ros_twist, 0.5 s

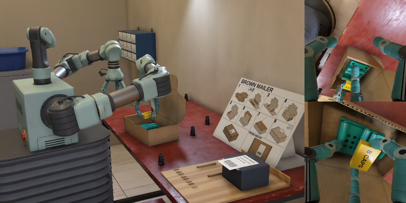R 506 84 112, 6 5 -100, 12 99 6, 62, tips 0 -37 147, 35 19 147, -36 19 147. L 429 303 159, 0 -1 -100, 55 84 -1, 73, tips 0 44 146, 39 -23 146, -38 -22 146. Base. Camera -215 -1323 604, 45 85 -26, 88 -47 -3

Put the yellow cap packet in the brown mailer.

right_twist: {linear: {x: 0.010, y: 0.017, z: -0.077}, angular: {x: 0.00, y: 0.00, z: 0.00}}
right_gripper: {position: 0.047}
right_thumb: {thumb_x: 0.000, thumb_y: 0.000, thumb_z: 0.000}
right_index: {index_x: -0.006, index_y: -0.001, index_z: -0.002}
right_middle: {middle_x: 0.004, middle_y: 0.000, middle_z: -0.001}
left_twist: {linear: {x: 0.000, y: -0.001, z: 0.000}, angular: {x: 0.00, y: 0.00, z: 0.00}}
left_gripper: {position: 0.073}
left_thumb: {thumb_x: 0.000, thumb_y: 0.000, thumb_z: 0.000}
left_index: {index_x: 0.000, index_y: 0.000, index_z: 0.000}
left_middle: {middle_x: 0.000, middle_y: 0.000, middle_z: 0.000}
cmd_vel: {linear: {x: 0.000, y: 0.000}, angular: {z: 0.000}}
